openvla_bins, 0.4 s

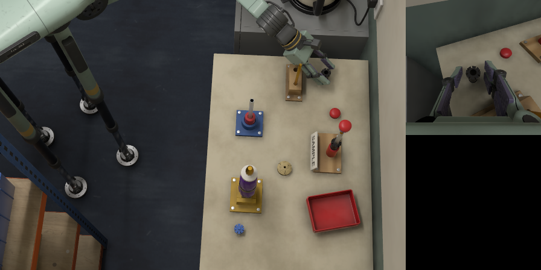R 366 -188 1873, 70 54 47, -46 84 -29, 46. Base. Camera 1753, -3 -33 -94

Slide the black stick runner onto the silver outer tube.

127 128 128 128 128 128 13 128 128 128
